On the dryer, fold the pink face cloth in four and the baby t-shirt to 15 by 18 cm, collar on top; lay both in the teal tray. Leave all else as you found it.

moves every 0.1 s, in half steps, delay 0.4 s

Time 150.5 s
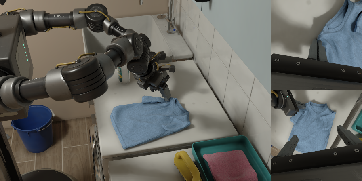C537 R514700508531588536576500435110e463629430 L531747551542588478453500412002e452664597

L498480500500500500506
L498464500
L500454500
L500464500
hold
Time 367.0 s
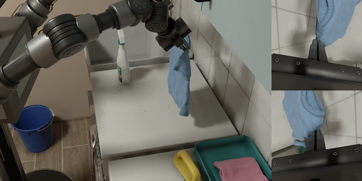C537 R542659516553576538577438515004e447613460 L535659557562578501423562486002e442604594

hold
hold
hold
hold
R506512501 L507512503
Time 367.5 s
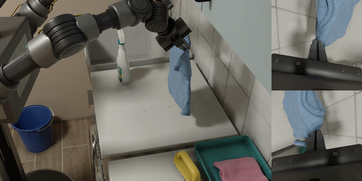C537 R542659516553576538577438515004e447613460 L535659557562578501423562486002e442604594

R515526503500502500500 L515526503
R519540504 L519540504
R517546505 L517544505
R508546500 L509546502498502502500
R498540498500502502500 L496540501
R481538496501500504500 L479538496499500504500
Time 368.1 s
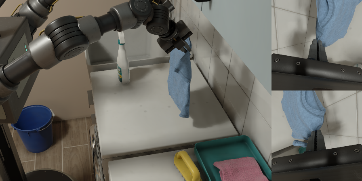C537 R544662516553576538577438514003e448615460 L536662558562578501423562486002e444606594

R468538494499500506500 L468536492499500504500
R460536492499500506500 L460538492499500506500e497498513
R458534492499500506500 L458536492499500506500
R459534490499500506500 L458534492499500506500
R460534492497500507500 L460534492499500506500
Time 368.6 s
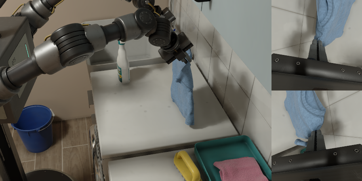C537 R544673516552577538579440514004e451619459 L536673558560580500421560485002e447611597

R462536492497500507500 L462536492499500506500
R462536492499500506500 L462536492500500508500
R462534492500500508500 L462534492500500508500
R460534492499500506500 L462532492497500507500
R462532492499500506500 L462532492497500507500
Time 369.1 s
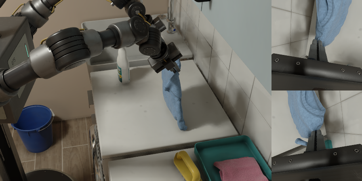C537 R533683514548580537582444515004e450618450 L525683556556583500418556485002e447611601

R460534492497500507500 L460534492499500506500
R462534492498500509500 L462534492499500506500e502502500
R462536492500500508500 L462534492500500508500
R462534492499498506500 L462534492500500508500
R462534492499498506500 L462536492499500506500
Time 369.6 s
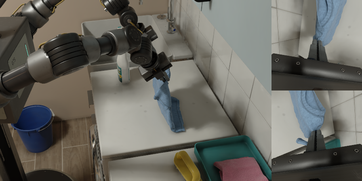C537 R523691512543583536585449515003e450619444 L515691554551586498415550484002e448613603

R462534494499500506500 L462536494499500504500
R462536494499500504500 L462534494499500506500
R462536494497500505500 L464534493499500506500
R462536492497500507500e501504494 L463536491499500506500
R463536491499500506500e500506492 L463536491499500506500
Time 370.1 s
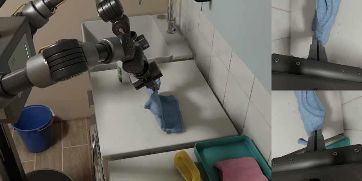C537 R513701510538585536588455516003e450620439 L505701551546589498412546484002e449615604

R464536493499500506500 L462536492499500506500
R462536492499500506500 L462536492497500505500
R463534491499500506500 L462536494497500505500e507510496
R464534493499500506500 L464534493499500506500
R462536494 L462534494499500506500
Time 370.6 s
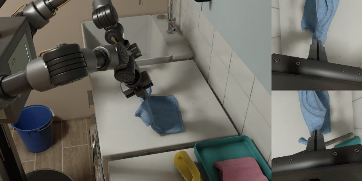C537 R504710508534587534590459516003e450622436 L496710550542591498410541484002e451618603

R462538492499500504500 L462536492499500506500
R464536493499500506500 L462536494499500506500
R464534493497500507500 L464536493499502506500
R462534494497500507500 L464536493499502506500
R462536494499500506500 L462536494499500506500
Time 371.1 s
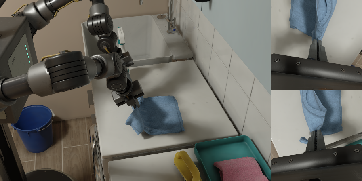C537 R494719506530589534591463516003e451626433 L486719548538593496408536483002e453622602

R462536494499500506500 L462534494499500506500
R462536492499500506500 L462534492499500506500
R462534494499500506500 L462534492499500506500
R462534494499500506500e510536488 L462536494499500506500e510520482
R462536494497500507500 L462536494499500506500e510522482
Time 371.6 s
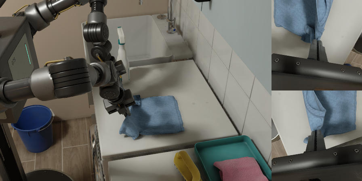C537 R484729505525591533593468517003e453630432 L477729546533594495407531483002e456627599

R464534493499500506500 L462534494497500507500e509526484
R462534492499500506500 L462534494497500507500e509524484
R462534492499500506500 L462534494499500506500e510526482
R462532494497500507500 L462532494499500506500
R468526494499500504500 L468526492
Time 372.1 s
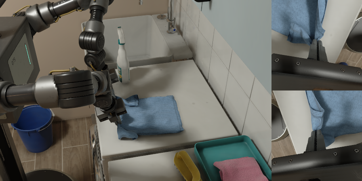C537 R475738503520593532595474517003e455637430 L467738544527596495405526483002e459633595

R477520497499500504500 L477518497499500504500
R487510497 L487510499
hold
hold
hold
